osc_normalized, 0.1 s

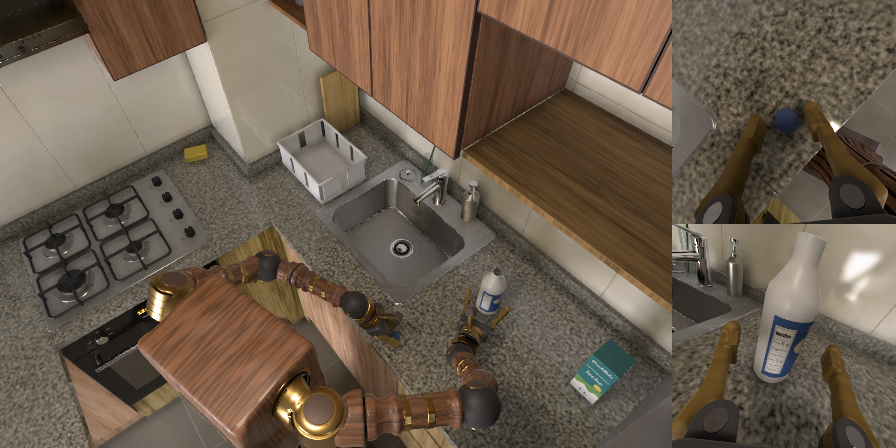R 636 -337 982, 98 12 -13, 12 -99 0, 100. L 418 -158 926, 31 -39 -87, -79 -62 0, 48. Camera -112 -517 2272, 44 44 -78, 62 -78 -9

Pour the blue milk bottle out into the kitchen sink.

[0.071, 0.004, -0.011, 0.000, 0.000, 0.000, -0.84, -0.001, -0.002, -0.031, 0.000, 0.000, 0.000, 0.25]
